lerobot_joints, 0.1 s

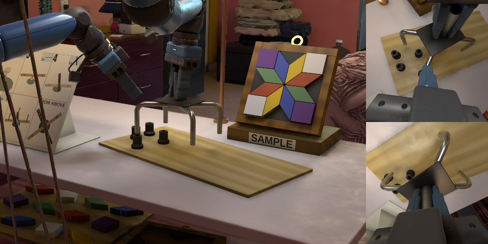R joints -15 35 58 5 -98 46, 593 -59 152, -11 7 -99, -50 -86 0, 25. L joints -13 2 98 21 -66 -34, 536 32 152, 44 -44 -78, -71 -71 0, 0. Torso joints 802. Base. Camera -684 -809 478, 84 48 -26, 50 -86 2
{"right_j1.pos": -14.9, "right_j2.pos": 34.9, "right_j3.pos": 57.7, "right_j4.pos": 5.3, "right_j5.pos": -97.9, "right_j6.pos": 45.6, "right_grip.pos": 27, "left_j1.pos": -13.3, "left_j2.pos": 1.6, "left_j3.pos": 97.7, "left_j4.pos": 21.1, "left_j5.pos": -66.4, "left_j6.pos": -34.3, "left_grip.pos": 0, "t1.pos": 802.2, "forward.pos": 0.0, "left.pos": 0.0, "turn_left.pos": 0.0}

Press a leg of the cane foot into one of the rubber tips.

{"right_j1.pos": -14.8, "right_j2.pos": 34.8, "right_j3.pos": 57.3, "right_j4.pos": 5.3, "right_j5.pos": -97.4, "right_j6.pos": 45.6, "right_grip.pos": 1, "left_j1.pos": -13.8, "left_j2.pos": 2.6, "left_j3.pos": 95.9, "left_j4.pos": 21.2, "left_j5.pos": -65.7, "left_j6.pos": -34.6, "left_grip.pos": 0, "t1.pos": 802.3, "forward.pos": 0.0, "left.pos": 0.0, "turn_left.pos": 0.0}
